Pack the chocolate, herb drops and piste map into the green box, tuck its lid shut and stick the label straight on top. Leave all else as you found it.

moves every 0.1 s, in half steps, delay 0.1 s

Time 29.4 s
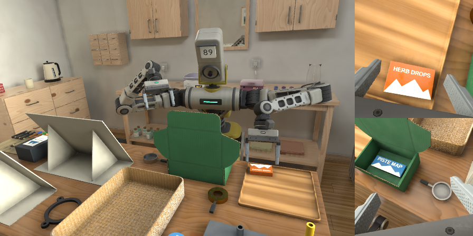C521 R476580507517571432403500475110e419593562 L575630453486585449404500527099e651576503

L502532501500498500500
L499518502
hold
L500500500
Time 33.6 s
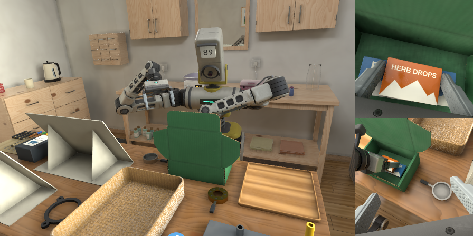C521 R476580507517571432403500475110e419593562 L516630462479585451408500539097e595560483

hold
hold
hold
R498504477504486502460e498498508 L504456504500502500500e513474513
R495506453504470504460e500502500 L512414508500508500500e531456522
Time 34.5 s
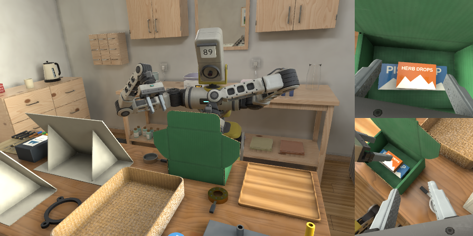C521 R475582493533576444415498447045e421595556 L522612463469584456418500558097e610554487

R494508445504466504500 L531474496499536502500
R494508445504466506500 L531474496499536502500
R493508447505466507500 L532474494497536501500
R493506447506466505500e524480456 L536476491497536501460
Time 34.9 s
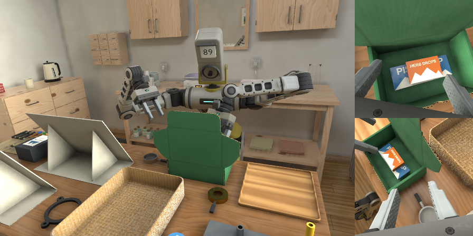C521 R473584481544579458432498427045e426594546 L529606462456583465437500578097e624559490

R493508447504466504500e522468464 L537476489499536502460e529520510
R491506446504466506500e527464464 L536474487499538502463e543524513
R491506446504468506500e531456460 L539474484499538502500
R492508449504470504500e537458458 L543480481499536502500
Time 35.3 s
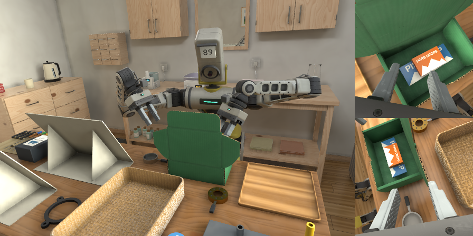C521 R472586469550583474454500411045e433586537 L537600459447582478461499592045e634565492

R493504470503482504500 L540480478497536501500
L541480476498538499500
L544478475500538500500
R500500500500500500500 L544480471500536500500
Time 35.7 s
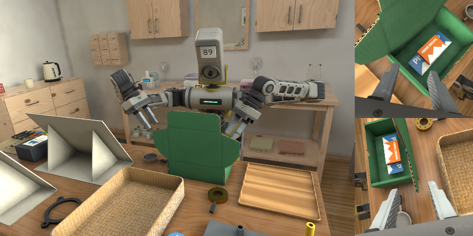C521 R471586465550584479461500408045e436583534 L546595454443582494489500599045e638570493

L540482464500536500500
L535482462500538500500
L527482451500538500500
L516482441499534502500
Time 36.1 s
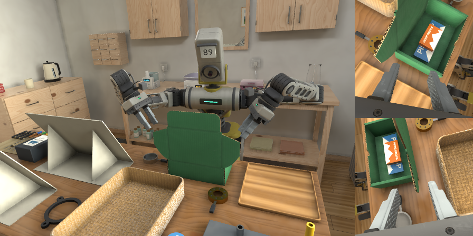C521 R471586465550584479462500408045e436583534 L555591445443581510517500599045e632571489

L504488444500528504500
L495492448500522504500
L492492449501518503500
L492492458501516503500
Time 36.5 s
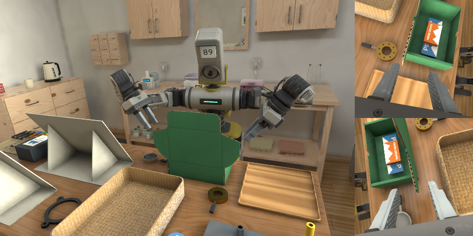C521 R471586465550584479461500408045e436583534 L554588433443579522535499594045e616570482

L496496478
L499500493
L501500498
hold
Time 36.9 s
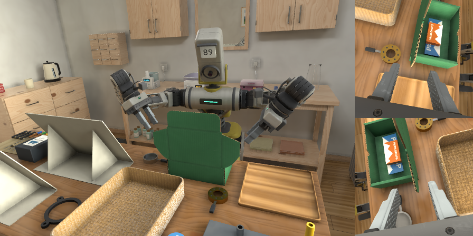C521 R471586465550584479461500408045e436583534 L554588430443579524539500592045e609569481

R503506499 L495508502
R512520495 L478530509
R518534491500500500475 L463548515500500500475
R523540489 L463550515
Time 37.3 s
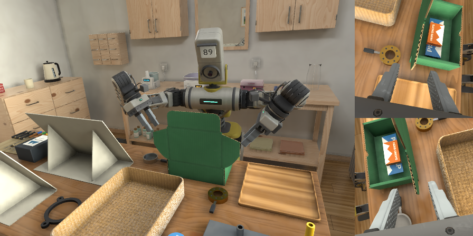C521 R473590464550584479462500408030e436586534 L549594432443579524539500592037e612572480

R523538489 L470542512
R522538491 L472538511
R520534492 L477532511e508508502
R512518495 L488518505
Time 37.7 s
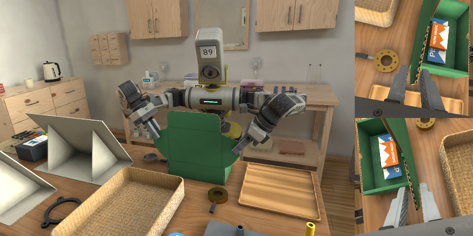C521 R478599462550584479462500408020e436590533 L543603435443579524539500592020e614576480

L497504501
hold
R499500502500500500480 L500498500500500500480
L500498500
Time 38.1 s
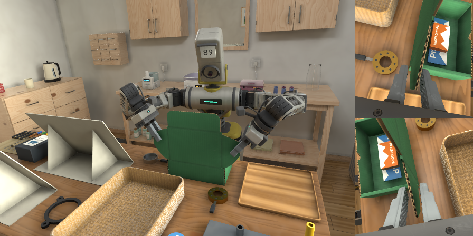C521 R479599462550584479462500408011e436591533 L543603435443579524539500592018e614576480

R500500500
hold
hold
R500500500
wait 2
R503500504500516500500 L501500507500484500500
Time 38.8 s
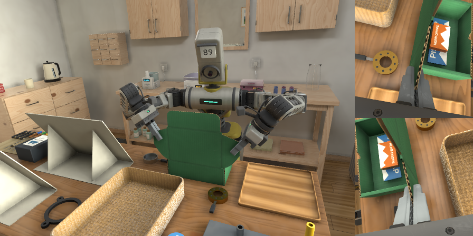C521 R479599462550584479462500408002e436591533 L543603435443579524538500592002e614576480

R505500507500532500500 L501500512500468500500
R507500508500538500500 L502500514500464500500
R507500508500538500500 L501500512500464500500
R508500506500538500500 L500500513500462500500
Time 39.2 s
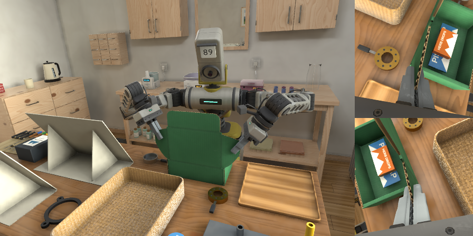C521 R480599463543584466439500421002e432592538 L543603437439579508513500599002e625575484

R508500506500538500500 L500500513500462500500
R508500506500538500500 L498500513500462500500
R509500504500538500500 L498500513500462500500
R509500504500536500500 L498500513503464499500
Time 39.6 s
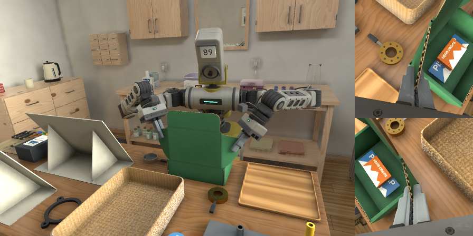C521 R481599465532584455419500442002e430591540 L543603440439579489484501599002e633574489

R509500504501536498500 L496500512503464499500e513478515
R510500503500538500500 L495500511501462498500
R510500503500538500500 L495500511501462498500
R511500501500538500500 L495500511501464498500
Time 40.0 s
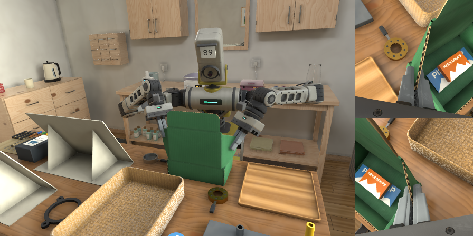C521 R483599466518584448405500467002e431590540 L542603443444578473456501590002e636569492

R511500501500538500500 L495500511500464500500
R510500503500536500500 L495500511500462500500
R510500503500536500500 L492500512500462500500
R512502504497538501500 L493502510499462502500
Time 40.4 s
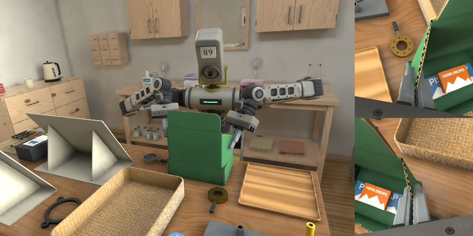C521 R485599466502583445400500495002e434587536 L541603445454578457433501574002e634564493

R512502504495538502500 L493502510496464503500
R512502504493536501500 L492502512496464504500
R512504504490534502500e520480483 L494504513493464505500e474472498
R513506509485532504500e513466493 L495506515489468508500
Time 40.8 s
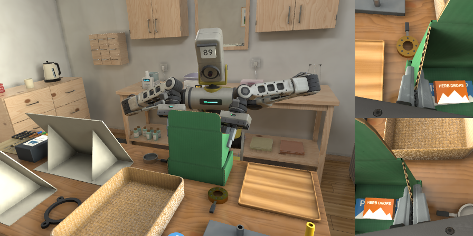C521 R488600467485580442403499524002e438584532 L539604448466574442415501552002e629559492

R513508513479530505500e507462499 L496510516483470512500
R514512516474522507500e508476497 L500514518478476513500
R512514520469516509500e505484498 L503516517473484513500
R512518521468508511500e504486500 L505518516470492514500
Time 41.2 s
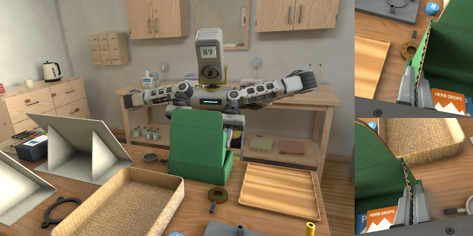C521 R491602470470566431408501540002e440578531 L539606451470559425407500537002e626558491

R510518521470502512500e504484502 L507518517471496512500
R506510514480500508500e504488500 L504510511483498507500
Re503494499
hold
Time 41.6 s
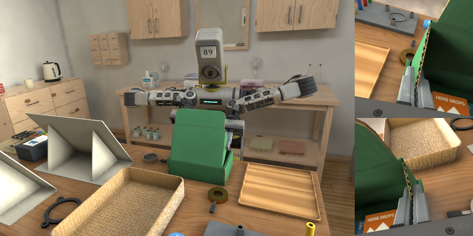C521 R492604473466553422409501541002e440575531 L540609454468545417407499536002e625561489

R500502500
R500502500500500500522 L500502500500500500500
hold
hold
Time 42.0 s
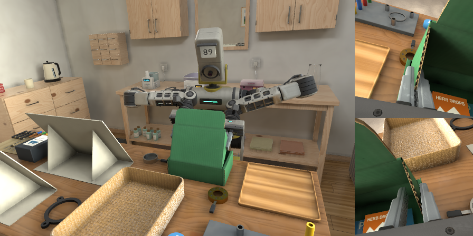C521 R492604473466553423409501541024e440575531 L540609454468545417407499536002e625562489

hold
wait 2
R502494505
R515472532500498500500e506454510
R530448560502492501526e510414525
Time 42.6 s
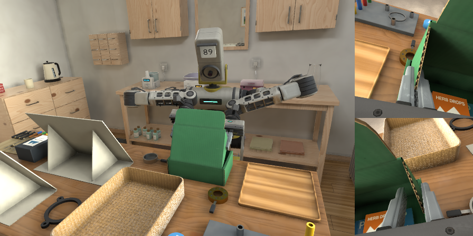C521 R493602476467553422409501540024e441571532 L540609454468545417407499536002e626562489

R529440557508480502500e496428538
R522442540513470502500
R518442527513466502500 L500500500
R518444522512464504500
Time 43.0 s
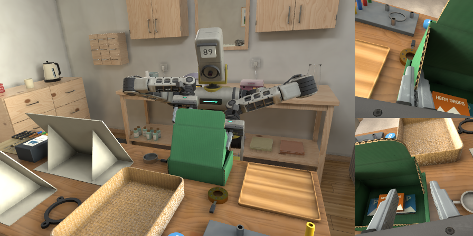C521 R499589486481558421402498521050e438560541 L540609454468545417407499536002e626562489

R517448515512464504500
R516452508513464502500
R516456495513466502500
R514462480513466502500
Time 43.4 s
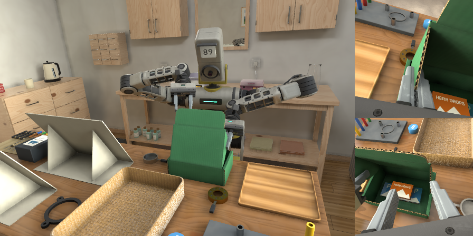C521 R503578488501565424400495494050e434560546 L540609454468545417407499536002e626562489

R513470464513464502500
R513474455510464503500
R514478449510464503500
R513478446512464504500
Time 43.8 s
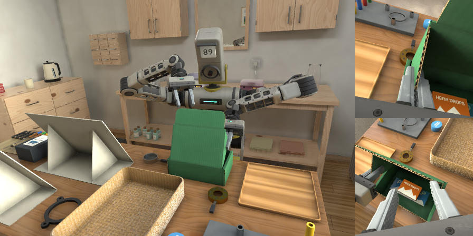C521 R506572479520572433406495467050e435563542 L540609454468545417407499536002e626561489

R512480445512466504500
R512480445510466503500
R511484447510464503500
R511490452510464503500
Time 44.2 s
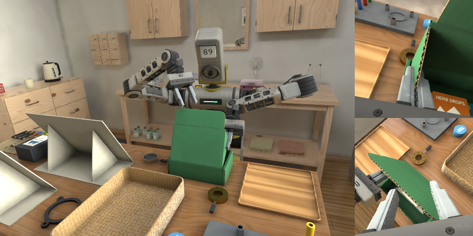C521 R508567467534578448418497442050e443563534 L540609454468546417407499536002e626561489

R508512462512466504500
R506534474512466504500
R506542483510464503500
R508540493510464503500
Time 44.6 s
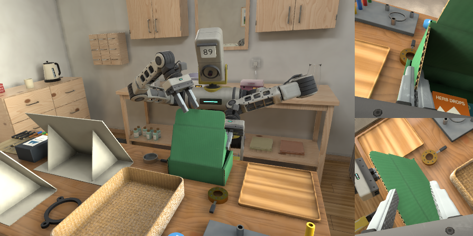C521 R510573461544583466437501422050e449567527 L540609454468546417407499536002e626561489

R515534505513466502500
R519530516513468502500
R519538521510472503500
R514548521505480503500
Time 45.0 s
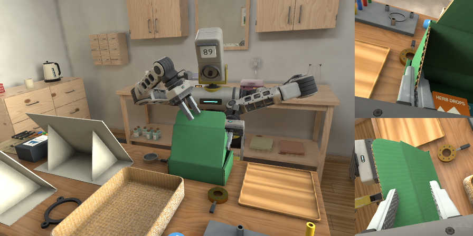C521 R514579464550585485458508410050e453570523 L540609454467545417407499536002e625562489

R510556516
R504560509501498503492
R498560495
R493556483
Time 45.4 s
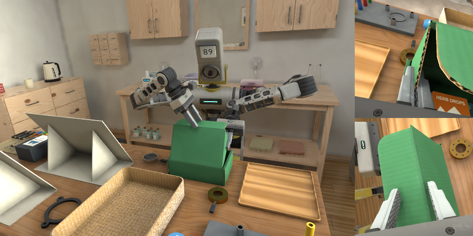C521 R515590466550586488463509408043e450577523 L540609454468545417407499536002e625562489

R494542486
hold
hold
hold
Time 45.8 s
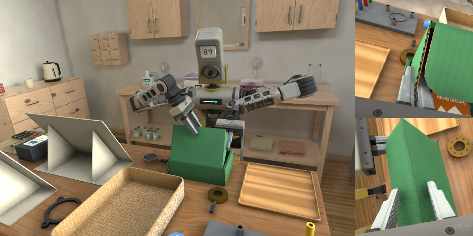C521 R515594464550586488462509408043e450579523 L540609454468545417407499535002e625562489

R498510499
hold
hold
L500498500502500501514
hold
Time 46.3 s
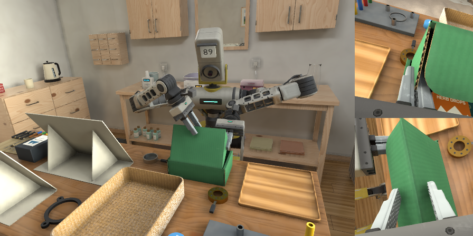C521 R515594464550586488462509408043e450579523 L540609454468545417407499535005e625561489

hold
hold
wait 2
L508502520508502497500
L521500555521504490500
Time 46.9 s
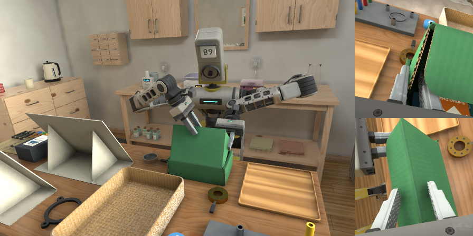C521 R515594464550586488462509408043e449579523 L541609455468547418407499536016e627561490

L535498564525510486500
L544494542522520487500
L546490512516528490500
L547488488510534494500
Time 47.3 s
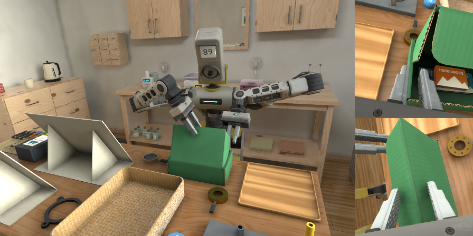C521 R515594464550586488462509408043e449579523 L549607465462562432413501549016e641563499

R500512504491502504500 L546486476506536496500
R505522516477502511500 L545484473504538497500
R510530525470502516500 L537482476502538496500
R513538531470500516500 L526478479501538498500
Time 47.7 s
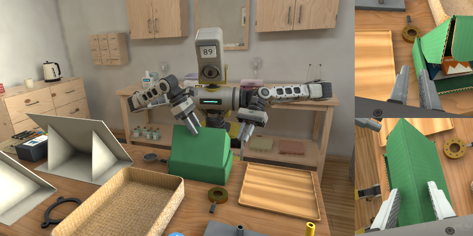C521 R516596467544586474461492408044e445580527 L559604459447566447429500571016e657575510

R513544531470500516500 L512474481501538498540
R510540525468502515500 L497472483500540500540
R508540520466502514500 L485470486499540502529e487482489
R507542517466500514500e482506518 L474468489499538502500e479476479
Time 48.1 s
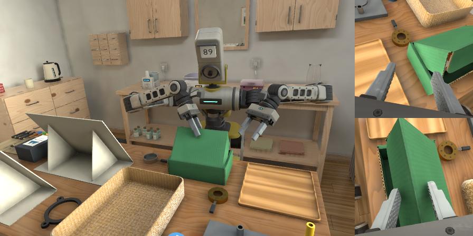C521 R518604473534581452464465414043e439582531 L559597456433566465453499588060e657576511

R505542516468500515500 L469464491499538502500
R505542516468500515500 L466468492499538502500
R504536513478500509500 L464466491498538504500
R504526511498500499500 L463464493500538504500
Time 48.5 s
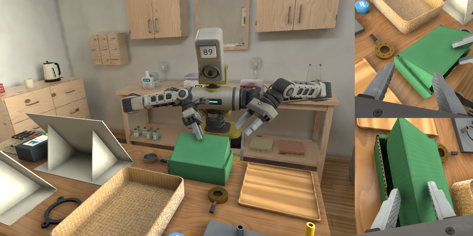C521 R520611476527571435468443424044e437584533 L552589454425564485481499598060e650571503

R505516512517500493526 L466464492500538504500
R506508514529500488500 L466466492498538504500
R508508520531500487500 L473474495498528504500
R509512522529500488500 L487488498499512502500
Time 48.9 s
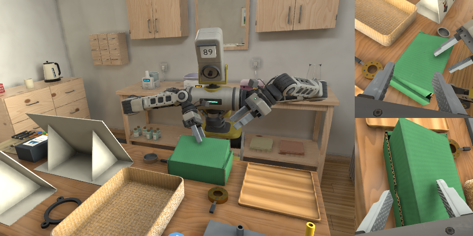C521 R521614479533579448465459416070e437585533 L545582452422562506507500600060e640568495

R510524521522500491500
R508538515
R504542509 L500500500
R502538505
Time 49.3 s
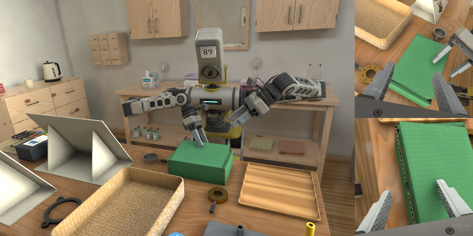C521 R522620482536582456463469412070e437589533 L544582452422562506508500600060e639568495

R501526503
R499512502
hold
hold
R486462506
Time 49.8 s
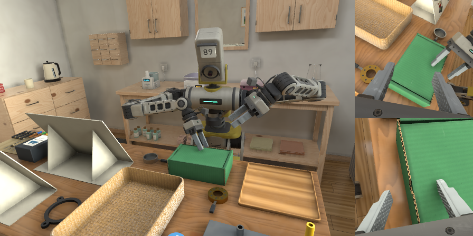C521 R522623483536582455463468412070e436591533 L544582452421562506508500600060e640568495

R467424512502500501473
R438432520
R414464529499502502500e444488575
R401484533e440500593
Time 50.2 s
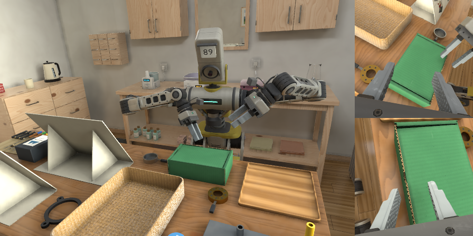C521 R512612486535582456463469412043e428585543 L545582452421562506508500600060e640569495

R398492534499502502500
R398496534501502503500
R398498534
R398498534501500503500
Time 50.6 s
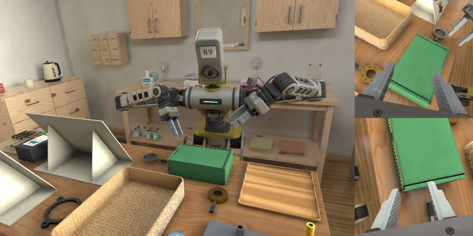C521 R490610494534582455463468413043e418588566 L544582452421562506508500600060e640568495

R398498534498502504500
R398496534
R398496534501502503500
R399496532
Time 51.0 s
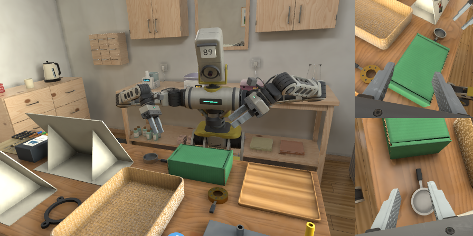C521 R467609501532583453462466414043e416590587 L544582452421562506508500600060e640568495

R399498532501502503500
R398498534498502504500
R398496534498502504500
R398498534499502506500
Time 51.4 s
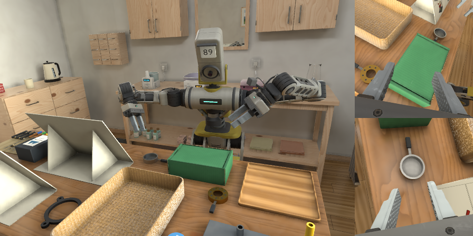C521 R444608509530583453462465415043e418589602 L544582452421562506508500600060e640568495

R398500534498504508500
R398500534498504508500
R396500533497506510500
R396502533496508512500e507502521
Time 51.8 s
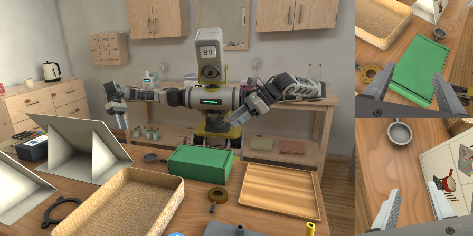C521 R422608516525583451462462416043e420588610 L544582452421562506508500600060e640568495

R396502533496508513500e506506514 Le499494502
R394502532496508513500
R394504532495510515500
R394508532495512520500
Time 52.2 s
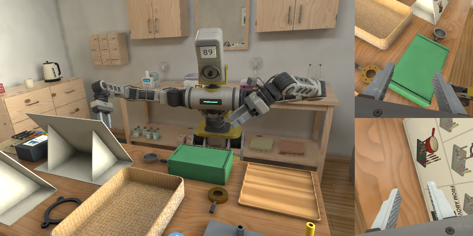C521 R398608523514583446461455420043e421589613 L544582452422562506508500600060e639568495

R392506533494512521500
R392506533491514522500
R393508531489516526500
R392510533490518529500
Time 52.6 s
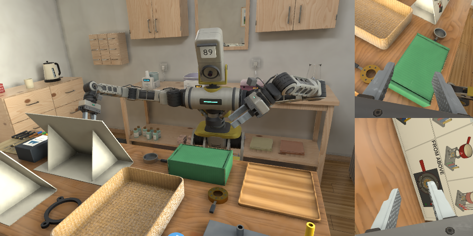C521 R374610530495580441461444427043e422589615 L544582452422562506508500600060e640568495

R392508533490518529500
R392508533489518530500
R393508531488518532500
R393508531488520532500e496508496
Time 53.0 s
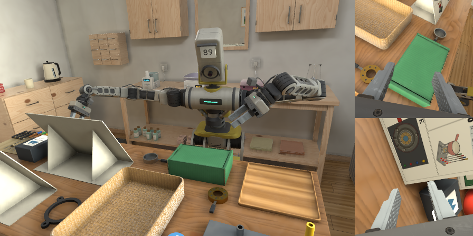C521 R350612538470572437466430437043e422589616 L544582452421562506508500600060e640568495

R393508531487520530500e494510486
R393508531487518530500
R400506530489518530500
R439502519493512519500
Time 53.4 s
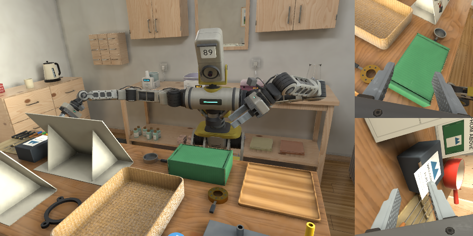C521 R327614545447557437475419447043e420590610 L544582452421562506508500600060e639568495

R480500504
R499498497499502502500
R501500498
hold
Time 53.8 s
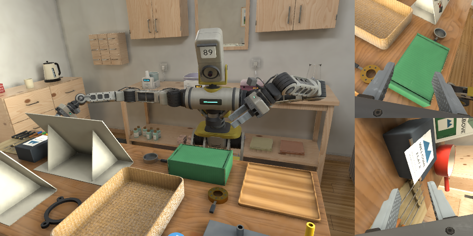C521 R322614547441552438478416450043e420590610 L544582452421562506508500600060e639568495

R498504495
R491516473496500503500
R484528452494500504500
R484522452
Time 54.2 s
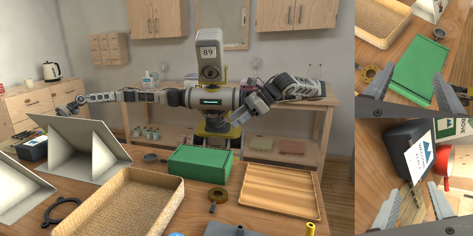C521 R320616543441550437479415452043e418591605 L544582452421562506508500600060e639568495

R487508464497500501500
R488500474
R489500477
R495500484
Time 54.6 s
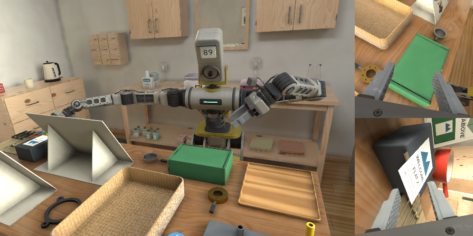C521 R317618535440549436480414453043e417592597 L544582452422562506508500600060e639568495

hold
hold
hold
R500500500500500500460
